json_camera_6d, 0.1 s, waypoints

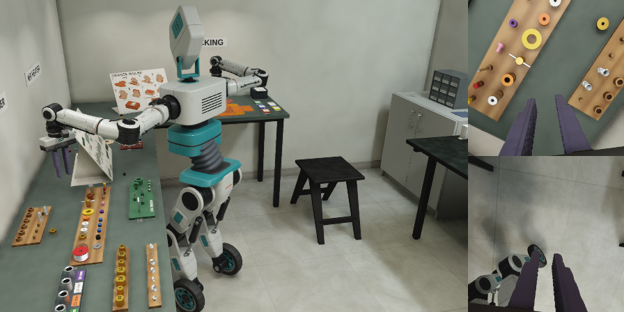R -105 -327 2584, 1 95 32, 97 -8 22, 19. L -692 70 1687, 0 91 40, -60 32 -73, 28. Base. Camera 899, 1 -92 -39
{"right": {"position": [-0.105, -0.327, 2.584], "rotation": [-0.230, -0.306, 0.924, 0.973, -0.080, 0.216], "gripper": 0.019}, "left": {"position": [-0.692, 0.070, 1.687], "rotation": [0.798, 0.247, -0.549, -0.602, 0.320, -0.732], "gripper": 0.028}, "base": [0.000, 0.000, 0.000]}

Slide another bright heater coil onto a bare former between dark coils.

{"right": {"position": [-0.106, -0.326, 2.584], "rotation": [-0.230, -0.308, 0.923, 0.973, -0.081, 0.216], "gripper": 0.019}, "left": {"position": [-0.709, 0.080, 1.665], "rotation": [0.835, 0.223, -0.504, -0.551, 0.327, -0.768], "gripper": 0.028}, "base": [0.000, 0.000, 0.000]}
